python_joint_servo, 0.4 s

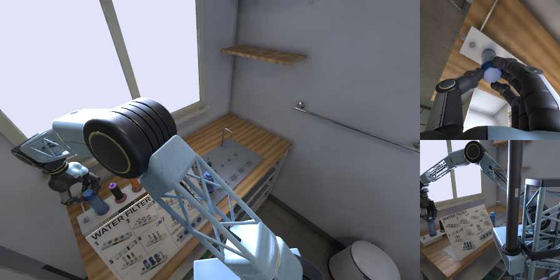R joints -56 42 9 75 -11 63 88, 460 692 1014, 6 -2 -100, 94 -35 7, 33, tips 0 -25 175, 30 13 175, 0 32 179, -30 13 175. Torso joints 476. Base. Camera 24 195 1637, 76 -8 -64, -10 -99 0
arm.servo_j([-0.970, 0.734, 0.166, 1.310, -0.196, 1.101, 1.538])
arm.gripper.move(0.033)
arm.move_thumb(0.000, -0.025, 0.175)
arm.move_index(0.030, 0.013, 0.175)
arm.move_middle(0.000, 0.032, 0.179)
arm.move_ring(-0.030, 0.013, 0.175)
torso.move(0.476)
base.move(0.000, 0.000, 0.000)

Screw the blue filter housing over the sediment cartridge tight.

arm.servo_j([-1.036, 0.753, 0.055, 1.266, -0.113, 1.144, 1.950])
arm.gripper.move(0.018)
arm.move_thumb(0.000, -0.004, 0.168)
arm.move_index(0.030, 0.011, 0.174)
arm.move_middle(0.000, 0.007, 0.172)
arm.move_ring(-0.030, 0.011, 0.174)
